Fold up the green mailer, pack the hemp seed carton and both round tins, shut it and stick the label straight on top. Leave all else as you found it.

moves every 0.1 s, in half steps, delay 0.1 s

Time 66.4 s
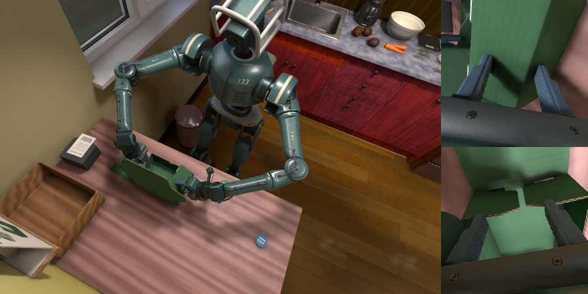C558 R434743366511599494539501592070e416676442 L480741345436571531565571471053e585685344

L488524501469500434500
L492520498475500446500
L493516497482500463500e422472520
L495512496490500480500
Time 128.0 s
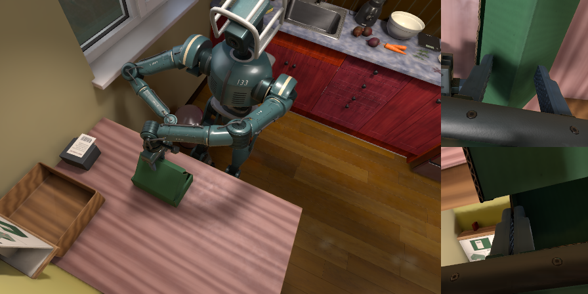C558 R437734371456521413589498455002e412699471 L455722361499600494456494410052e531661363

R494500499503500499508 L505494509
R491498500503500499510 L507486512
R497498510504498500500 L507486514
R502500523507496499505 L507488512498500499503
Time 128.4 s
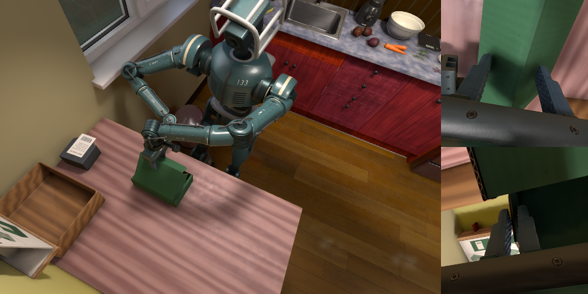C558 R436734371456522413589498455010e412698472 L456722363498600495457494410055e532660363

R505500540514496498500 L506490510
R505500549522494495508 L504494506
R487502540537488491500
R466504528550484488500
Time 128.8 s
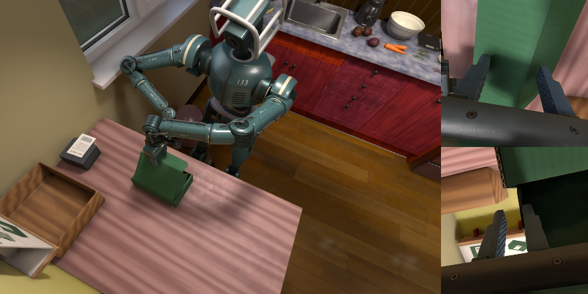C558 R437734379460532414591501458025e410694479 L457719365499600494457494410058e532658362

R463502518552478489510e488424534 L500500500
R469502509548472492500 Le499494502
R471502504547468494514
R479504497543460494500
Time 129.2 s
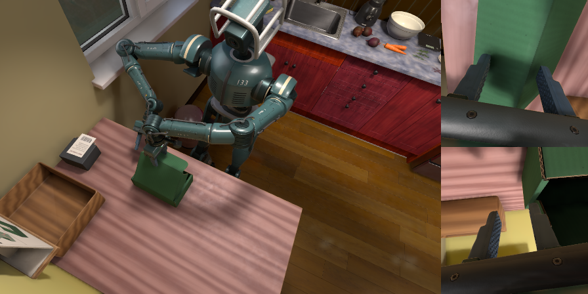C558 R430734383477564427597508476035e407679487 L458719365499600494457494410058e533658362

R486504487540450495500
R491504482537444496511
R493504481533440496500
R499506479529434496511
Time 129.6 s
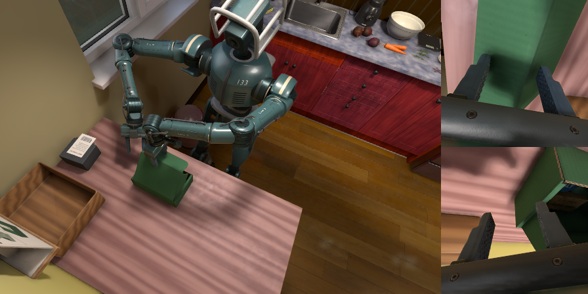C558 R426735380502584446599507514056e407670481 L458719365499600494457494410058e533657363

R509506476517430497500
R515508474508424497509
R517510475501422498500
R518510476497426496504
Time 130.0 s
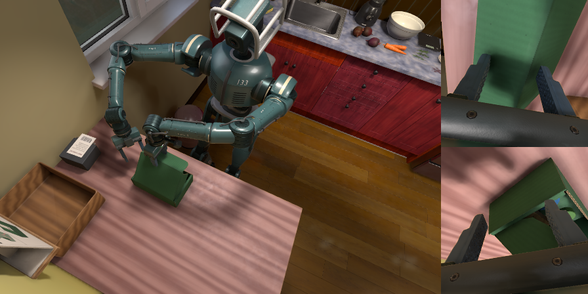C558 R427736375526590467578500562076e408671467 L458719365499600494457494410058e532657363

R514508480496444498500
R509504486498464499500
R503502495500482500500
hold
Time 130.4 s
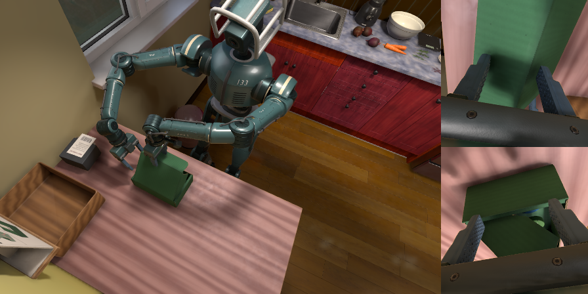C558 R430737371539590479547501588080e410676456 L457719365499600494457494410058e532657363

hold
hold
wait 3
R499500502
hold
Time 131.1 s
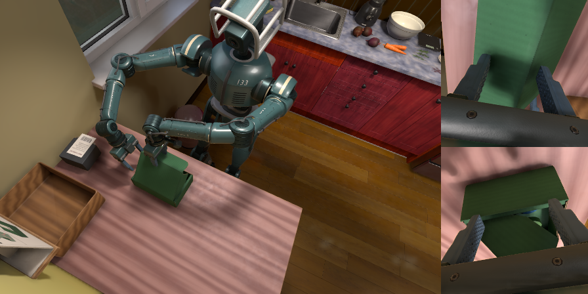C558 R430737370540590481543501590080e410676455 L457719365499600494457494410058e532657363

hold
hold
R504506497
R508512497
R509522495500502500500e503502495
